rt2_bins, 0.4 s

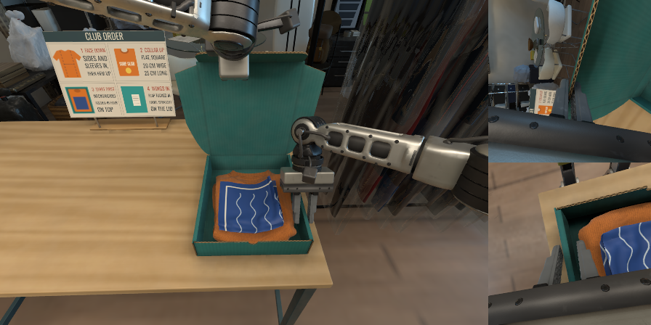R 422 -142 860, -47 -1 -88, -2 100 0, 23. L 600 19 1171, 89 2 -46, -46 -1 -89, 6. Base. Head 0 42. Camera 123 0 1306, 74 0 -67, 0 -100 0

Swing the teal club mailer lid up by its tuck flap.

0 128 126 128 129 128 128 216 128 128 128 128 128 128 238 128 128 128 128 128
